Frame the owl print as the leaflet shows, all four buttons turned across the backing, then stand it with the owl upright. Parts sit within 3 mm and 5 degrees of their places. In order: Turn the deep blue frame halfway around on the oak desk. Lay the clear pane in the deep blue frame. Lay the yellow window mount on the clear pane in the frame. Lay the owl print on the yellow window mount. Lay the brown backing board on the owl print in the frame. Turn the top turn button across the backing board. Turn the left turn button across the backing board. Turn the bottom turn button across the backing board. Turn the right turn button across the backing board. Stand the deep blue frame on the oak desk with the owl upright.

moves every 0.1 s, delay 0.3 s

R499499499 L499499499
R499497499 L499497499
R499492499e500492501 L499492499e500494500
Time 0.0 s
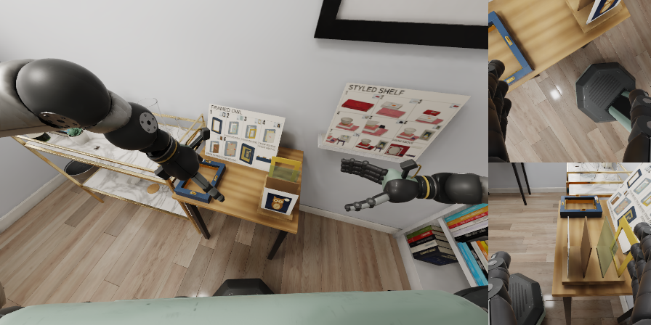C548 R578606319411535528528493596126t500425645i523574647m500574647r477574647e637586222 L471596318531592522561499421126t500576645i523426647m500426647r477426647e377533290

R499485498e500485501 L499486499e500487500
R499479498e500480501 L499480498e500481500
R499476498e501479501 L499476498e500478500
R499473499e501478502 L499473499e500477499
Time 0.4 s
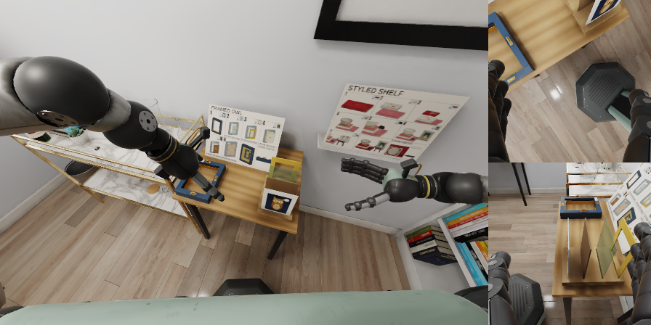C548 R578606319411535528528493596126t500425645i523574647m500574647r477574647e637587222 L471596318531592522561498421126t500576645i523426647m500426647r477426647e377534290

R499478499e501480502 L499479499e500480500
R499480499e500481501 L499481499e500482501
R499481499e500480501 L499481499e500482501
R499479499e500478501 L499479499e500480500
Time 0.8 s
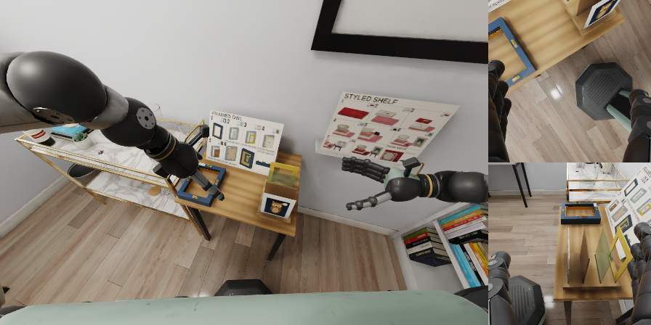C548 R578604319411535528528493596126t500425645i523574647m500574647r477574647e637587222 L471595318531592522562498421126t500576645i523426647m500426647r477426647e377533290

R499479499e501478501 L499480498e500480500
R499479499e500480501 L499480498e500481500
R499479498e500480501 L499479499e500481500
R499481498e500480501 L499480499e500481501
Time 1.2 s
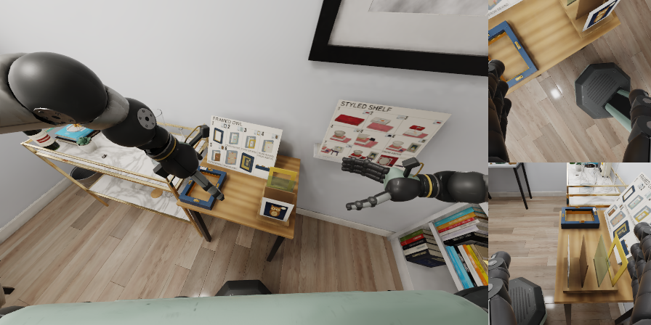C548 R578604319411535528528493596126t500425645i523574647m500574647r477574647e637586222 L471595318531592522561498421126t500576645i523426647m500426647r477426647e377532290

R499480499e500479501 L499480499e500480501
R499479499e501478501 L499480499e500480500
R499481499e501479501 L499482499e500482500
R499488498e500483501 L499489498e500487501
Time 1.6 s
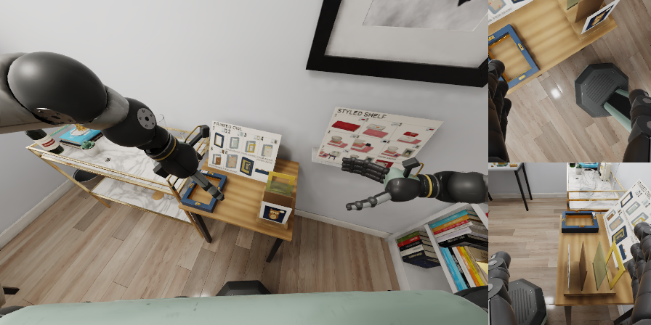C548 R578605319411535528528493596126t500425645i523574647m500574647r477574647e637588222 L471595318531592522562498421126t500576645i523426647m500426647r477426647e377533290

hold
hold
hold
hold
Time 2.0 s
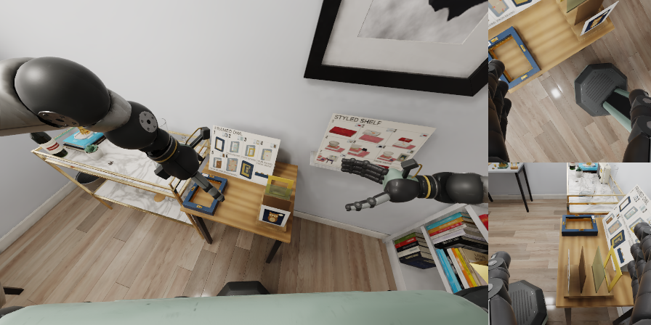C548 R578606319411535528528493596126t500425645i523574647m500574647r477574647e637586222 L471597318531592522561498421126t500576645i523426647m500426647r477426647e377533290

hold
B501501499
B509504494
B522510487
R497500503 B535517479
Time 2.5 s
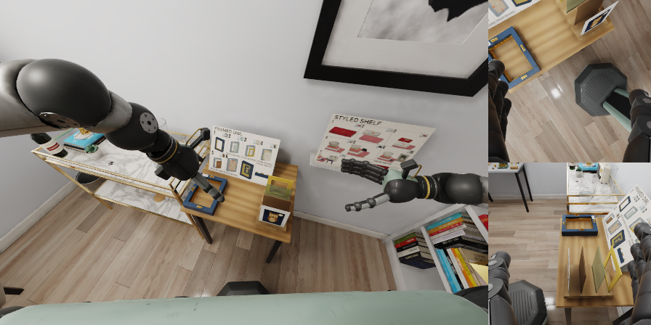C548 R578606319411535528528493596126t500425645i523574647m500574647r477574647e637586222 L471596318531592522561499421126t500576645i523426647m500426647r477426647e377533290

B542520475
L495502507 B543520475
B537517478
B525511485
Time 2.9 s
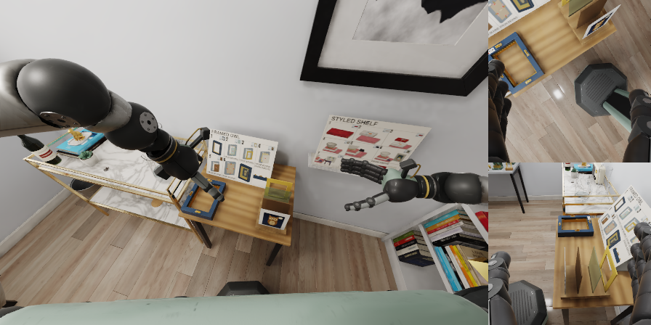C548 R578606320411535528528493596126t500425645i523574647m500574647r477574647e636586223 L471596319531592523562499421126t500576645i523426647m500426647r477426647e376533291

B510505493
hold
hold
hold
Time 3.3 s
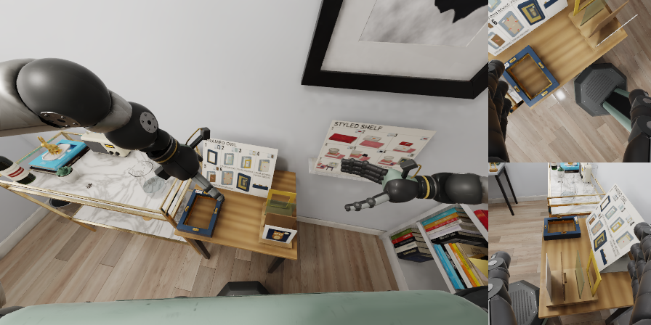C549 R579606317411536528528494596126t500425645i523574647m500574647r477574647e638586217 L472597317531592522561498421126t500576645i523426647m500426647r477426647e379532286

hold
hold
hold
hold
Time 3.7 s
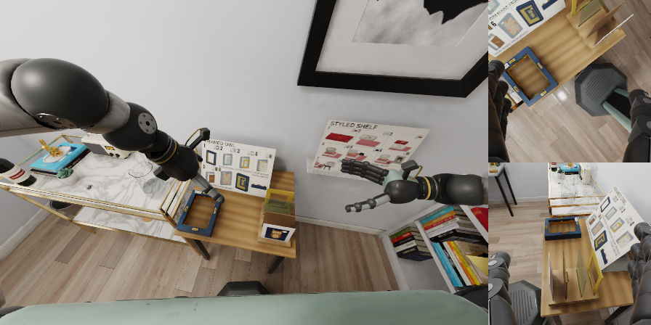C548 R578606319411535528528493596126t500425645i523574647m500574647r477574647e636586224 L471596318531592523561499421126t500576645i523426647m500426647r477426647e377533292

hold
hold
L497502502498495498500t500498500i500502500m500502500r500502500e498499497
L494507508495488496500t500495500i500505500m500505500r500505500e495499494
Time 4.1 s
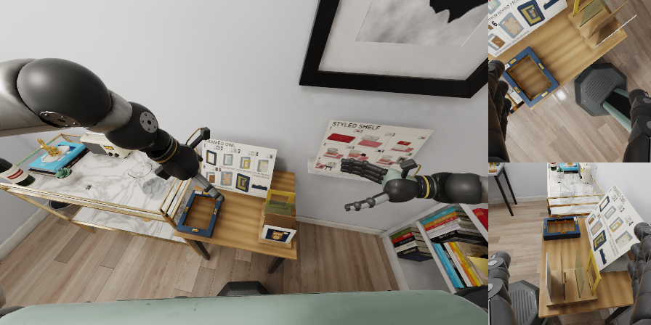C549 R578606318411535528528494596126t500425645i523574647m500574647r477574647e637586221 L471596318531592522561498421126t500576645i523426647m500426647r477426647e377532289

L490513513491477493500t500492500i500508500m500508500r500508500e491506493
L488517516488468490500t500490500i500510500m500510500r500510500
L487519518487463488500t500490500i500511500m500511500r500511500
L486521519486461488500t500491500i500511500m500511500r500511500
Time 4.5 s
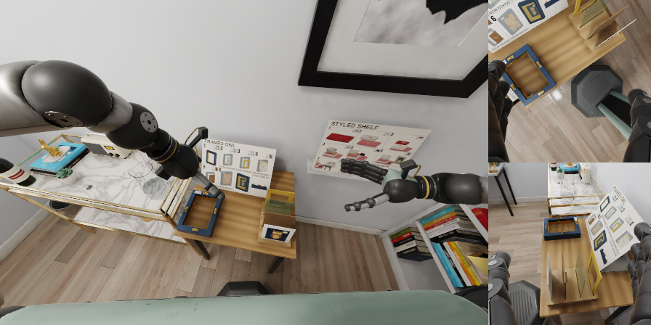C548 R578606319411535528528493596126t500425645i523574647m500574647r477574647e637586222 L470598320532592522571492430125t500572645i523430647m500430647r477430647e375533288

L486522519485461488500t500493500i500511500m500511500r500511500
L487522520484460489500t500494500i500511500m500511500r500511500
L489521519484461490500t500494500i500511500m500511500r500511500e496513499
L489522519484460489500t500493500i500511500m500511500r500511500e499513499
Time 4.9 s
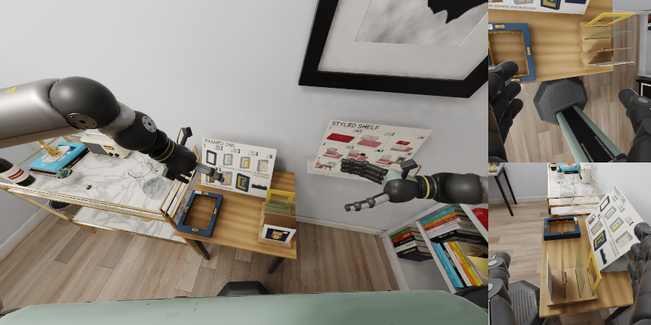C548 R578606319411535528528493596126t500425645i523574647m500574647r477574647e637586222 L465608329536591521593467483101t500561645i523443647m500443647r477443647e371543285

L489522518485460490500t500492499i500511500m500511500r500511500e497513499
L489522518485460490500t500491499i500512500m500512500r500512500
L490521516485461490500t500490500i500512500m500512500r500512500
L490522516484461491500t500490500i500505500m500505500r500505500
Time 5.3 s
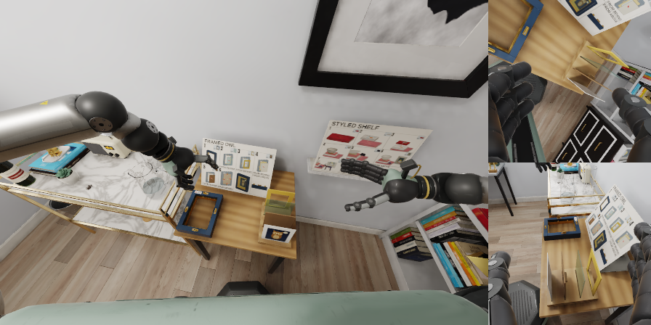C548 R578606319411535528528493596126t500425645i523574647m500574647r477574647e637586221 L460618338538590521577457547082t500555646i523455647m500455647r477455647e370549285

L491522516484460491500t500490500i500505500m500505500r500505500
L492522515485460491500t500490500i500503500m500503500r500503500
L492523514485460492500t500490500e505511506
L492523514485460492500t500497499i500503499m500503499r500503499e507511508
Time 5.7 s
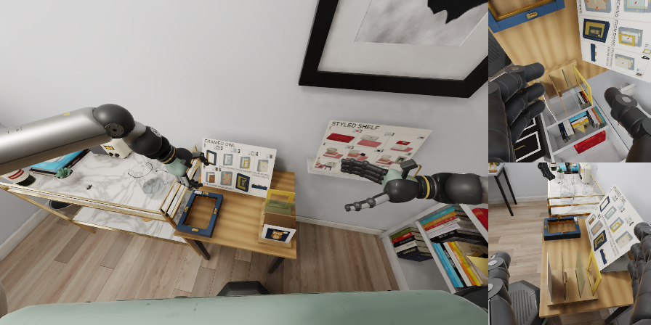C548 R578606319411535528528493596126t500425645i523574647m500574647r477574647e637586222 L455629347537590522521469593060t500544645i523466647m500466647r477466647e370555286

L493523513485460492500t500489498i500507499m500507499r500507499e507513507
L493523513485458492500t500498500i500501500m500501500r500501500e508514508
L494523513486459493500e509513509
L494524512486459493500t500499500
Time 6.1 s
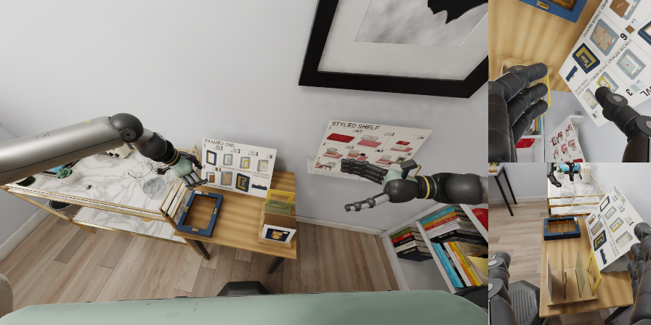C548 R578606319411535528528493596126t500425645i523574647m500574647r477574647e637586221 L452640353535591523459492591048t500536645i523471646m500471646r477471646e373561288

L495522511487459494500t500499500i500498500m500498500r500498500
L494524511487458494500
L495524510488458494500
L495525509488458495500
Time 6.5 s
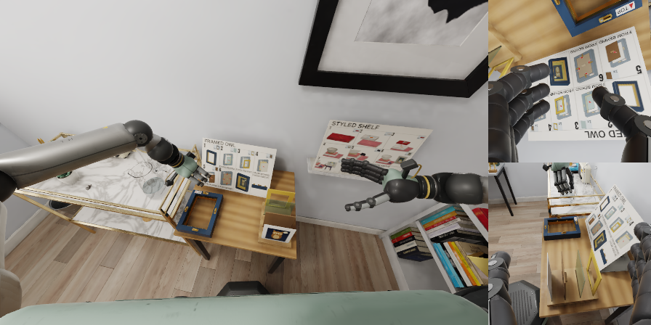C548 R578606319411535528528493596126t500425645i523574647m500574647r477574647e637586221 L449650359529593524414515549045t500533645i523470647m500470647r477470647e377567292

L496524510489457495500
L497524509490458496500e517514510
L497525508490457496500e519515511
L497525508491457497500e520516510
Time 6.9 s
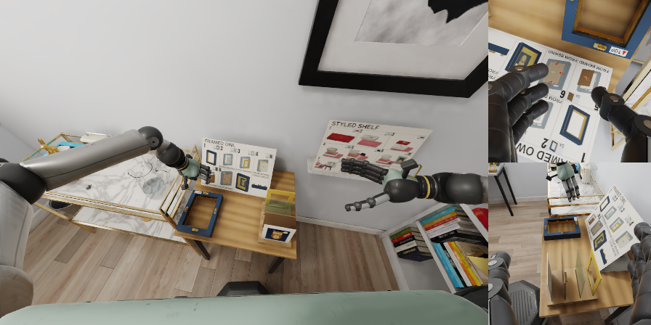C548 R578606319411535528528493596126t500425645i523574647m500574647r477574647e637586221 L448660363523595523403525493046t500533645i523470647m500470647r477470647e383574296

L498526507492457498500
L499524507494458498500
L499526506495462499500
L499528506496467499500
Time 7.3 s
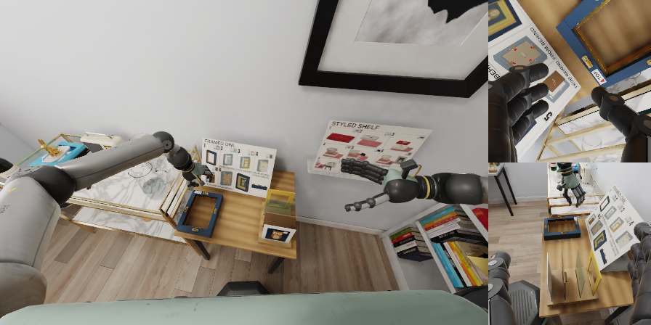C549 R578606319411535528528493596126t500425645i523574647m500574647r477574647e637586221 L446672368513597521431524432046t500533645i523469647m500469647r477469647e392582300

L499529505497479499500
L499528505499490500500
L499521503
L499513501
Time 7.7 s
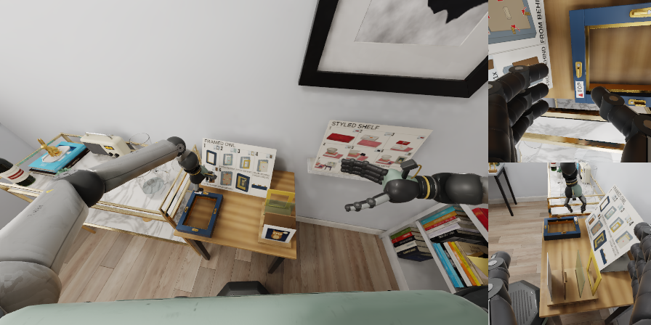C549 R578606319411535528528493596126t500425645i523574647m500574647r477574647e637586221 L446686371504598517478517404046t500533645i523469647m500469647r477469647e402590303

hold
L499500499
hold
hold
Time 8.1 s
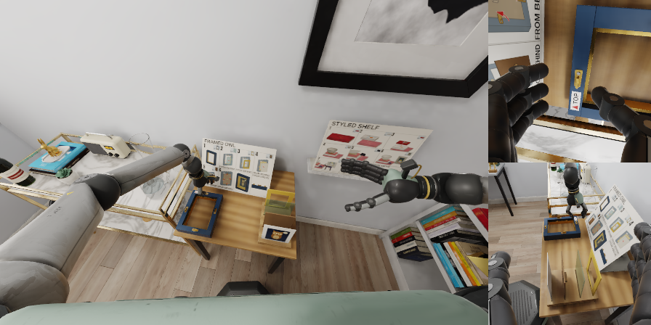C549 R578606318411535528528493596126t500425645i523574647m500574647r477574647e637586221 L445692372503599517481517403046t500533645i523469647m500469647r477469647e405593303

hold
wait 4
L498506498
L497514497500499499500t500499500i500501500m500501500r500501500
L496523495t500497500i500502500m500502500r500502500
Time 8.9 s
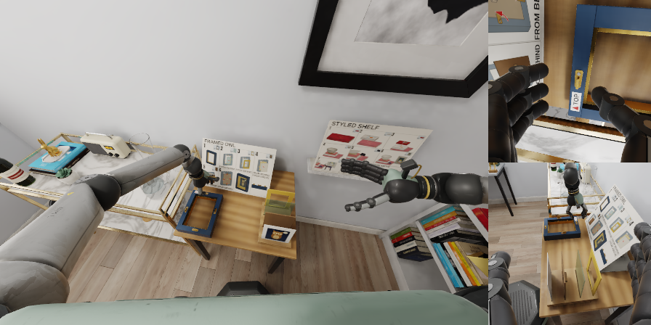C549 R578606319411535528528493596126t500425645i523574647m500574647r477574647e637586221 L445692372503598517480518404046t500533645i523469647m500469647r477469647e405593303

L496527495t500499500i500501500m500501500r500501500
L497527496t500498500i500501500m500501500r500501500e513509500
L498523498t500493498i500504499m500504499r500504499
L499520499t500497500i500503500m500503500r500503500
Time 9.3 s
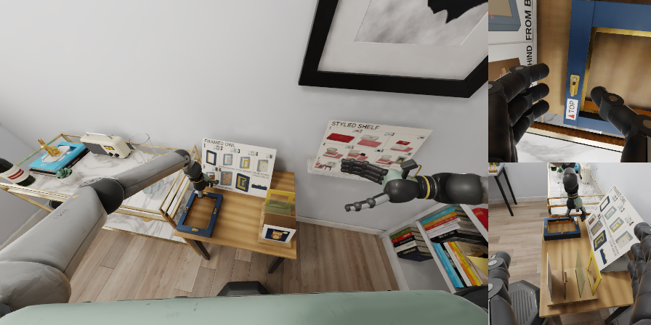C549 R578606319411535528528493596126t500425645i523574647m500574647r477574647e637586221 L444701371504598517481517403043t500531645i523471647m500471647r477471647e407597302

L499518498t500495500i500506500m500506500r500506500
L499511499t500494501i500508500m500508500r500508500
L499505498t500491501i500510500m500510500r500510500
L499501499t500494498i500503499m500503499r500503499
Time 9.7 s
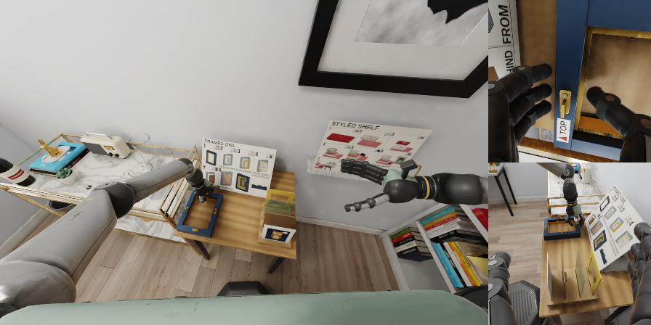C549 R578606319411535528528494596126t500425645i523574647m500574647r477574647e637586221 L444711371504598517481517403036t500528644i523474646m500474646r477474646e413600302

Lt500485495i500507498m500506498r500506498
Lt500476489i500511496m500511496r500511496
Lt500476489i500513495m500513495r500513495
L499499499t500475489i500515495m500515495r500515495
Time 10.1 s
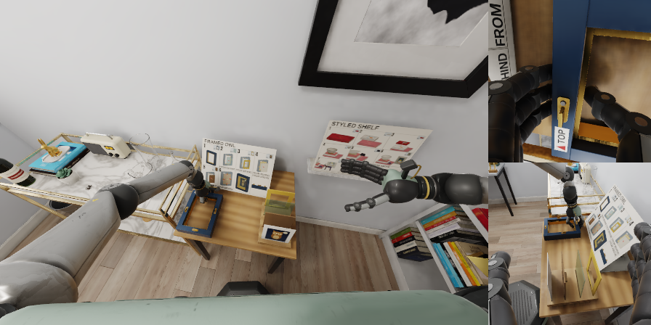C548 R578606319411535528528493596126t500425645i523574647m500574647r477574647e637586221 L444713371504598517481518403027t500523644i523478646m500478646r477479646e414601302

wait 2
L502499497500502500500
L506499495500505500500
L512499491500509500500
L516499488500512500500
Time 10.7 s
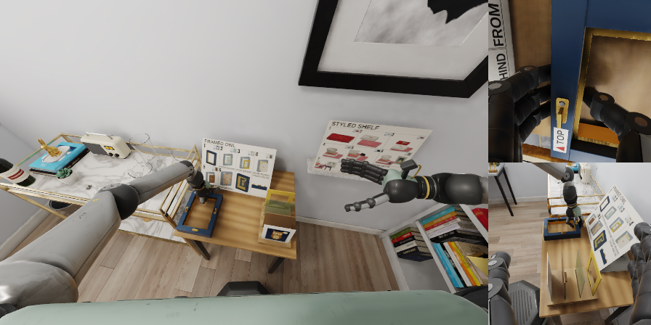C549 R578606319411535528528493596126t500425645i523574647m500574647r477574647e637586221 L445713370504599517479517404025t500521644i523479646m500479646r477479646e414601302

L519499486500514500500
L521499484500516500500
L523499482501518500500
L526499481501521500500
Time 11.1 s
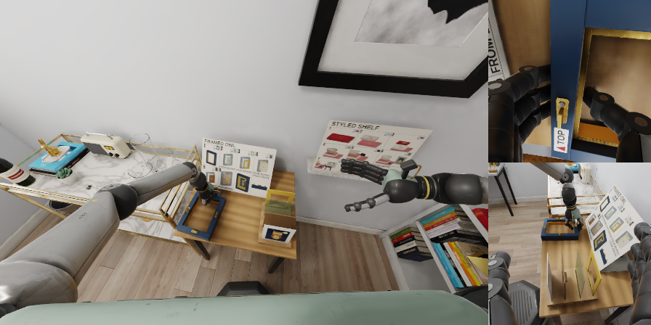C549 R578606318411535528528493596126t500425645i523574647m500574647r477574647e637586221 L453713365507599515461517409025t500521644i523479646m500479646r477480646e413601301

L528499477500524500500e503496504
L527499476500524499500
L526499475500525500500
L526499473500526500500
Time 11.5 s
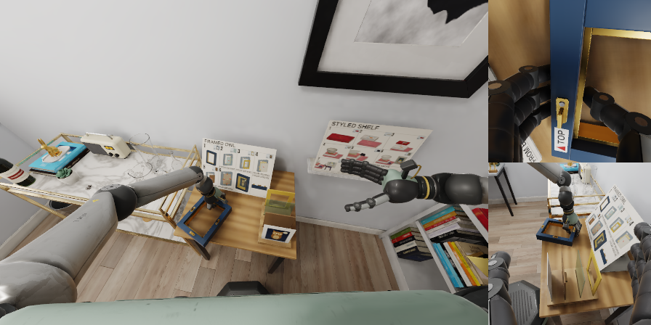C549 R578606319411535528528493596126t500425645i523574647m500574647r477574647e637586221 L464713356511599513434517426025t500521644i523479646m500479646r477480646e413600302

L525499472500527500500
L522499471500527500500
L520499469500529499500
L518499468500530499500e506494506
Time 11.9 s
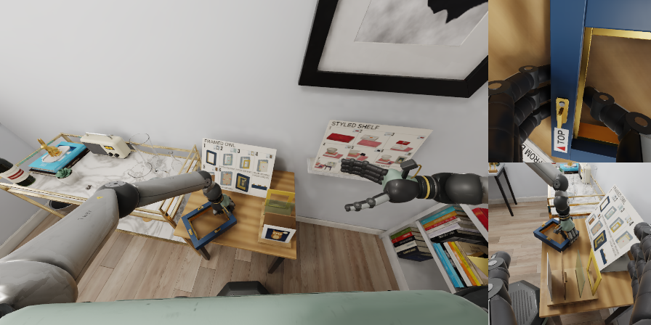C549 R578606319411535528528493596126t500425645i523574647m500574647r477574647e637586221 L476713344515599507411517458024t500521644i523479646m500479646r477480646e414600303

L515499467500530500500
L512499467500531500500
L507499467500532500500
L503499468501533500500
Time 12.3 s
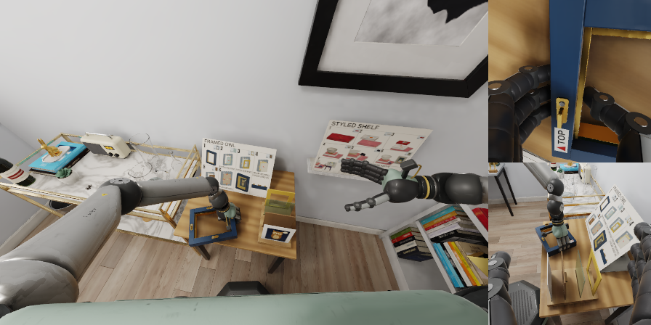C548 R578606319411535528528493596126t500425645i523574647m500574647r477574647e637586221 L483713332517598500402517495025t500521644i523479646m500479646r477480646e417598305

L498499470500532500500
L494499472500533500500e504490506
L490499474500533499500e503489507
L486499476500533499500
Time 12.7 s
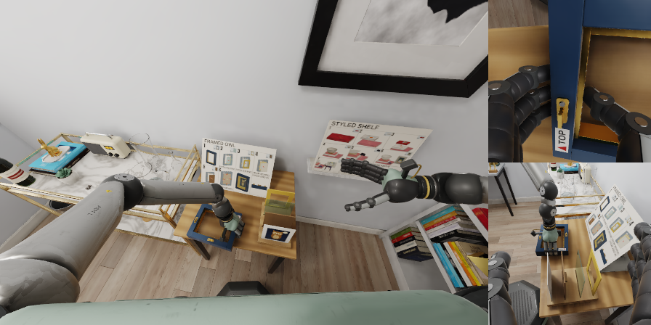C548 R578606319411535528528493596126t500425645i523574647m500574647r477574647e637586221 L485713318515599492411517542024t500521644i523479646m500479646r477480646e418595306

L482499480500532500500
L479499483500532500500
L476499486500532500500e494495500
L473499489500533500500e489500496
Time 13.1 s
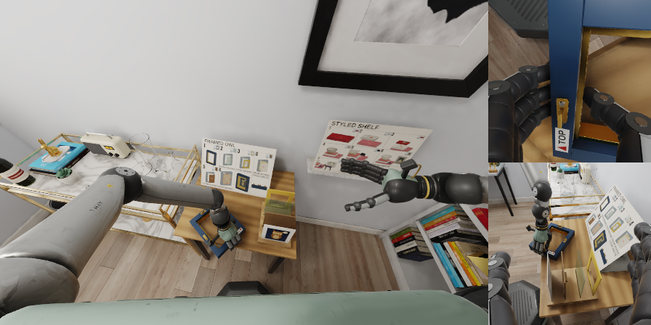C548 R578606319411535528528493596126t500425645i523574647m500574647r477574647e637586221 L479712308510598486442517579024t500521644i523479646m500479646r477480646e418591309

L472500491500532500500e490500497
L473500495500530500500e489499497
L475499498500526500500e489499497
L478500499500523500500
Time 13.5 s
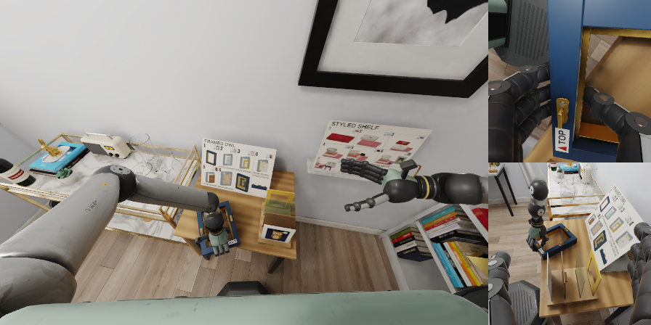C548 R578606319411535528528493596126t500425645i523574647m500574647r477574647e637586221 L468713303502598483485518597024t500521644i523479646m500479646r477480646e414590308

L485500500500517499500
L491500500500510500500
L495500500
hold
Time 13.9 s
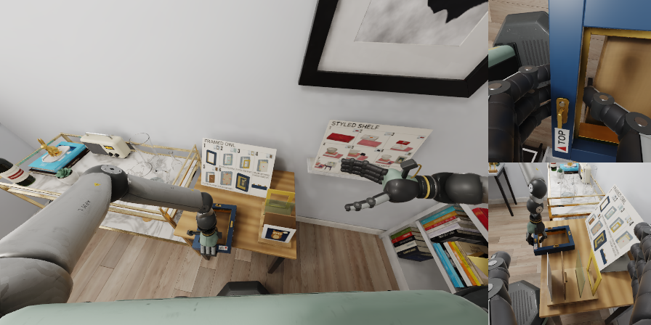C548 R578606319411535528528493596126t500425645i523574647m500574647r477574647e637586222 L459712303496598483519518597024t500521644i523479646m500479646r477480646e410588308

hold
hold
L498499499t500488496i500508498m500507498r500507498
Lt500501500i500501500m500501500r500501500
L499499499i500499500m500499500r500499500
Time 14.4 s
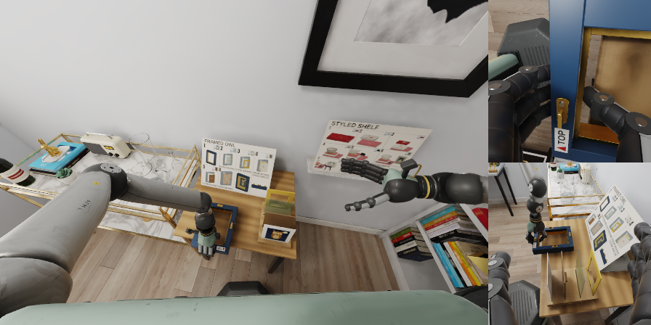C548 R578606319411535528528493596126t500425645i523574647m500574647r477574647e637586222 L458712303495598483521518596024t500521644i523479646m500479646r477480646e410588308

L500498499i500499500
L500497500t500500499i500499500m500499500r500499500
L500494499i500499500m500499500r500499500
L499486499t500504500i500495500m500495500r500495500
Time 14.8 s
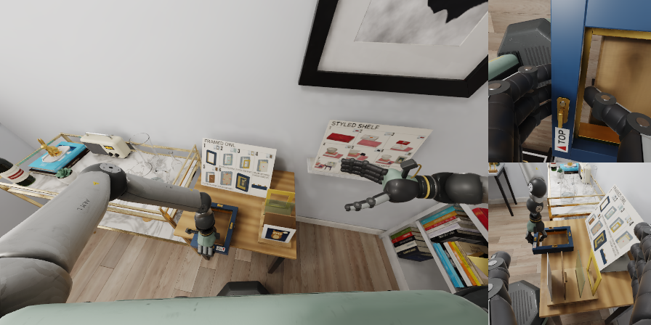C548 R578606319411535528528493596126t500425645i523574647m500574647r477574647e637586222 L458712303495598483521518596028t500524644i523477646m500478646r477478646e410587308

L499479499t500509501i500492500m500492500r500491500
L500473499500496500500t500509501r500492500
L502468500500489500500t500506501r500495500
L504463502500476500500
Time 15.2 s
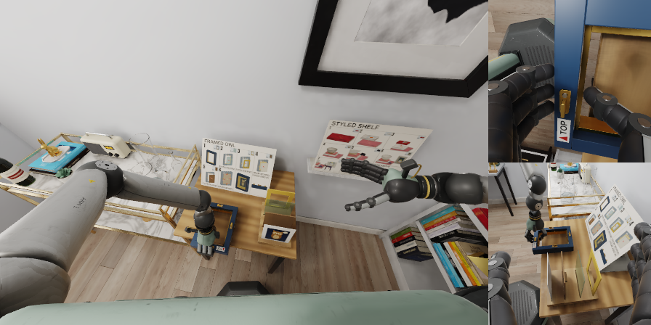C548 R578606319411535528528493596126t500425645i523574647m500574647r477574647e637586221 L458705303496598483520517596038t500528644i523472647m500472646r477472646e408584308

L509458505500462501500
L517457508499453502500e488485498
L525457512498448502500t500498500i500502500m500501500r500501500e495487501
L532462515497448502500t500495500i500505500m500505500r500505500e506493505
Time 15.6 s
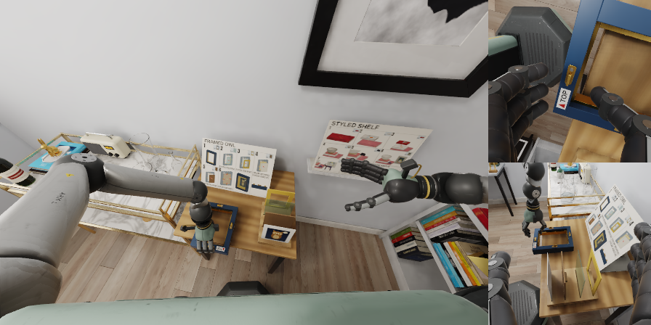C548 R578606319411535528528493596126t500425645i523574647m500574647r477574647e637586222 L462688305502599483476517596045t500532645i523469647m500469646r477469646e400577307

L538465519497447503500t500493500i500509500m500508500r500508500e515495509
L544469521495448503500t500491500i500511500m500511500r500511500
L548473524494447503500t500495500i500505500m500504500r500505500
L551479525493446502500t500495500i500505500m500505500r500505500
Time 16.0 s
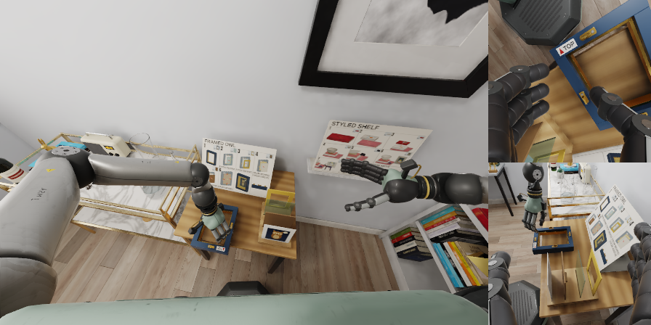C548 R578606319411535528528494596126t500425645i523574647m500574647r477574647e637586222 L475674312510598485420517558038t500529645i523473647m500473646r477473646e402573309

L553483526492446500500i500502500m500501500r500501500
L554490527491447498500t500491497i500505499m500505499r500505499e534510507
L554496526491448497500t500498500i500501500m500502500r500501500
L551500525492449495500t500495498i500503499m500503499r500503499
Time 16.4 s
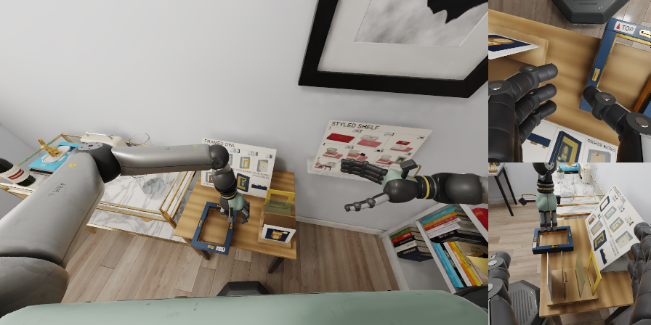C549 R578606319411535528528493596126t500425645i523574647m500574647r477574647e637586221 L500663325521597487406516470025t500522645i523480647m500479646r477480646e416576314

L546504522493452493500t500502501i500499500m500500501r500499500
L539506519494458492500
L531506515496464492500r500499501
L521504510498474494500
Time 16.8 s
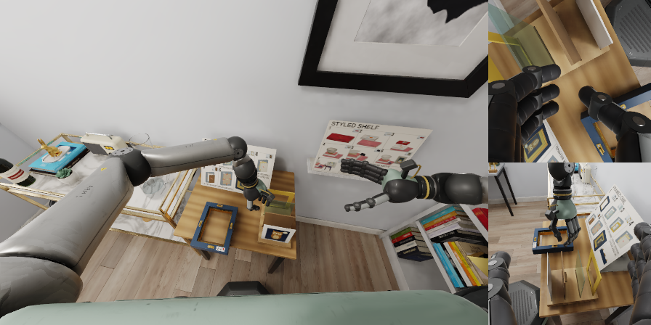C549 R578606319411535528528493596126t500425645i523574647m500574647r477574647e636586221 L520664335533594494446514417019t500518644i523482646m500482646r477482646e429584314

L512502506499484496500e505507497
L505501502500492498500
hold
hold
